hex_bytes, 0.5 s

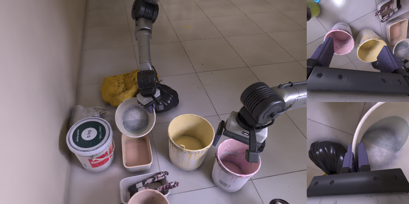R -18 744 687, 7 100 -2, -76 4 -65, 7. L 231 534 344, -13 99 -5, -91 -10 41, 94. Base. Camera 953, 0 71 70, 100 0 0

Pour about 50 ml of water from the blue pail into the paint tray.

86C84880491C64C826FFF800800800800800800000800800800
